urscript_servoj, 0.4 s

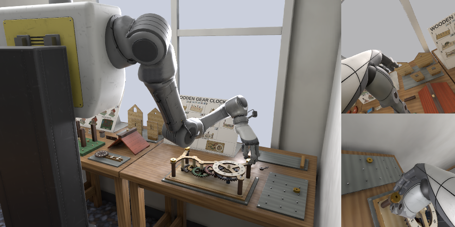R joints 29 3 32 69 -43 -115 118, 492 -495 98, 0 0 -100, -86 -51 0, 30, tips 15 28 134, 26 74 136, 7 74 135, -11 44 69. L joints 80 66 -88 123 47 -65 88, 649 202 370, 0 0 -100, -100 0 0, 104, tips 9 10 133, 25 -112 135, 6 -113 135, -11 -113 131. Torso joints 911. Base. Camera -565 -525 607, 90 32 -29, 33 -94 -2
servoj([0.5122, 0.0442, 0.5647, 1.2042, -0.7498, -2.0125, 2.0582]) # right
rq_move(182) # right
set_thumb([0.015, 0.028, 0.134]) # right
set_index([0.026, 0.074, 0.136]) # right
set_middle([0.007, 0.074, 0.135]) # right
set_ring([-0.011, 0.044, 0.069]) # right
servoj([1.3885, 1.1580, -1.5420, 2.1442, 0.8118, -1.1429, 1.5306]) # left
rq_move(0) # left
set_thumb([0.009, 0.010, 0.133]) # left
set_index([0.025, -0.112, 0.135]) # left
set_middle([0.006, -0.113, 0.135]) # left
set_ring([-0.011, -0.113, 0.131]) # left
set_torso([0.911])
set_base([0.000, 0.000, 0.0000])

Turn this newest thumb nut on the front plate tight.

servoj([0.2983, 0.0336, 0.3514, 1.4772, -0.7104, -1.7928, 1.5599]) # right
rq_move(183) # right
set_index([0.025, 0.074, 0.136]) # right
set_ring([-0.011, 0.044, 0.071]) # right
servoj([1.3888, 1.1586, -1.5419, 2.1461, 0.8113, -1.1441, 1.5317]) # left
set_base([0.000, 0.000, 0.0001])
